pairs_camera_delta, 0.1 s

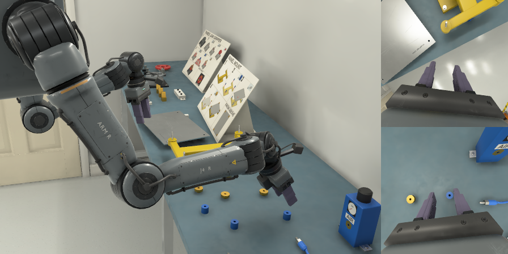R 273 196 1147, 46 71 54, 42 37 -83, 44. L -172 -35 1466, 16 92 36, -37 39 -84, 44. Base. Camera 708, 2 -92 -40

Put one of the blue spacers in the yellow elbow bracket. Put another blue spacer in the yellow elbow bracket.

R: position x=+8 y=+29 z=+3 rotation rx=+1.2 ry=+1.6 rz=-1.2 | L: position x=+20 y=+19 z=-27 rotation rx=+2.3 ry=+14.3 rz=+3.6 | base forward=+0 left=+0 turn_left=+0.0
